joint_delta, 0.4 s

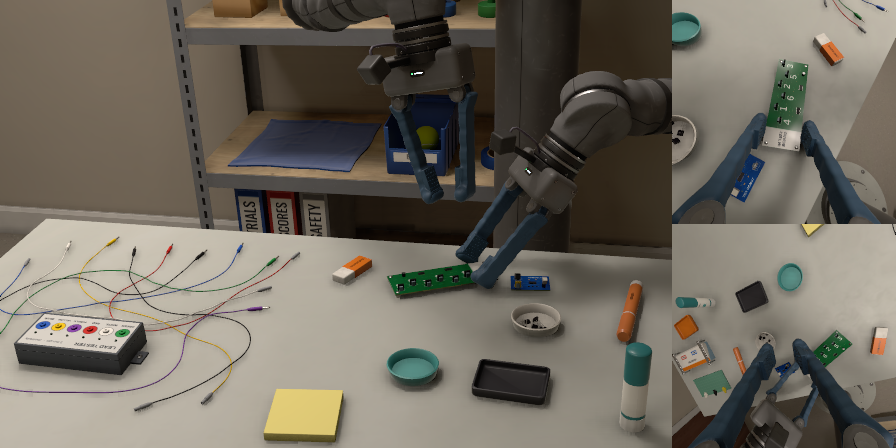R joints 66 12 -51 68 91 -112 -86, 693 -58 178, 22 19 -96, -26 -93 -24, 25. L joints 34 14 -43 86 70 -79 -2, 590 -35 20, 27 -56 -78, -90 -44 0, 48. Camera 1670 95 644, -85 -26 -46, -25 97 -7

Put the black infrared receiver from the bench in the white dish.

R502500500497504496500500 L502500499498502497500490
